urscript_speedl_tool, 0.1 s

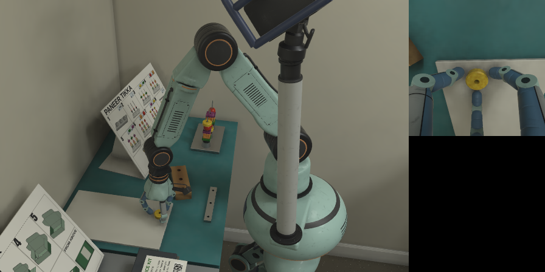R -106 952 907, -1 100 0, -64 0 -77, 45, tips 0 -31 147, 26 15 147, -26 15 146. Base. Camera 978, 2 58 82, 100 -4 0

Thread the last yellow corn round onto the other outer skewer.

speedl(in_tool([0.000, 0.000, 0.000, 0.00, 0.00, 0.00]), a=5)
rq_move(186)
set_thumb([0.000, 0.046, 0.001])
set_index([-0.050, -0.029, 0.001])
set_middle([0.036, -0.016, 0.000])
set_base([0.000, 0.000, 0.00])
